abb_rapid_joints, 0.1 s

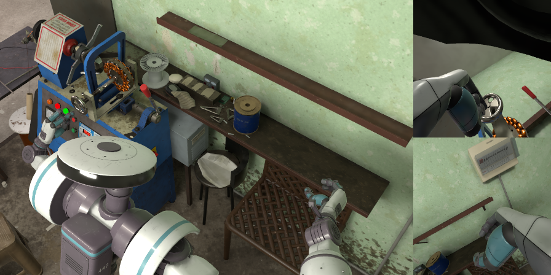R joints 87 99 -79 128 -137 16 -65, 613 -386 328, 44 74 -50, 87 -49 4, 45, tips 22 25 153, 30 91 155, 6 91 154. L joints 31 8 82 85 126 -94 -94, 403 683 172, 97 -14 18, 21 15 -97, 0, tips 30 -55 100, 26 -58 153, 8 -54 93. Torso joints 508. Camera -344 -656 1699, 50 40 -77, 62 -79 0
T_ROB_R: MoveAbsJ [86.8,98.5,-79.2,128.0,-137.1,15.8,-65.4], vmax, fine, tool0;
T_ROB_R: g_MoveTo 45.1;
T_ROB_R: Set_thumb [21.7,25.5,153.0];
T_ROB_R: Set_index [29.9,90.9,154.6];
T_ROB_R: Set_middle [5.9,91.0,154.0];
T_ROB_L: MoveAbsJ [31.3,8.1,82.1,84.7,126.5,-93.8,-94.4], vmax, fine, tool0;
T_ROB_L: g_MoveTo 0.0;
T_ROB_L: Set_thumb [29.9,-54.9,99.6];
T_ROB_L: Set_index [26.3,-57.7,152.8];
T_ROB_L: Set_middle [8.4,-54.4,93.0];
Set_torso [508.2];

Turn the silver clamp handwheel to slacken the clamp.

T_ROB_R: MoveAbsJ [86.8,98.4,-79.3,128.0,-137.2,15.9,-65.3], vmax, fine, tool0;
T_ROB_R: Set_thumb [21.9,26.1,153.2];
T_ROB_R: Set_index [30.0,91.3,154.7];
T_ROB_R: Set_middle [5.8,91.6,154.1];
T_ROB_L: MoveAbsJ [31.2,10.8,82.6,85.2,127.1,-92.4,-91.5], vmax, fine, tool0;
T_ROB_L: Set_thumb [29.8,-55.2,99.6];
T_ROB_L: Set_index [25.9,-58.7,153.8];
T_ROB_L: Set_middle [8.5,-54.4,92.9];
